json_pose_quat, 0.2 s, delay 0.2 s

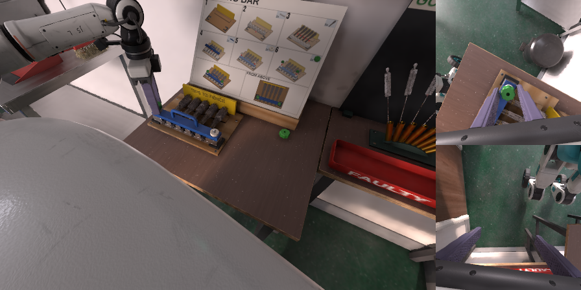R 330 -345 224, 0 0 -100, 0 100 0, 128. L 379 496 71, 0 0 -100, 69 72 0, 42. Base. Head 38 52. Camera 130 46 461, 49 38 -78, 62 -79 0
{"right": {"position": [0.330, -0.345, 0.224], "rotation": [0.000, 0.000, -1.000, 0.000], "gripper": 0.128}, "left": {"position": [0.379, 0.496, 0.071], "rotation": [0.001, -0.372, -0.928, 0.002], "gripper": 0.042}, "base": [0.000, 0.000, 0.000], "head": [0.663, 0.902]}

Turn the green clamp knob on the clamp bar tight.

{"left": {"rotation": [0.001, -0.242, -0.970, 0.001], "gripper": 0.002}}
